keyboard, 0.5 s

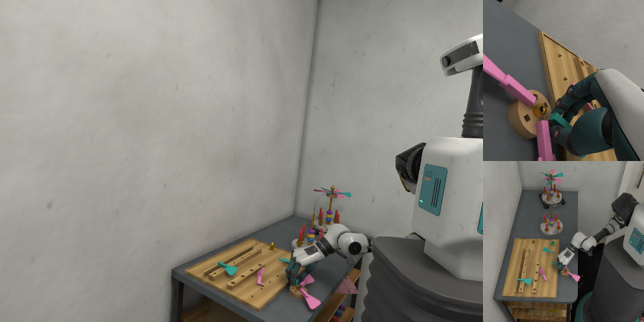R 234 511 926, -29 94 16, -90 -22 -38, 6, tips 15 37 124, 24 57 125, 7 57 125, -10 43 56, -22 42 51. Base. Camera 545, 1 12 99, 100 -9 0

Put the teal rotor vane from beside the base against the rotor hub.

> w1 z4 thumb -2 -13 3 index 1 8 2 middle 1 8 2
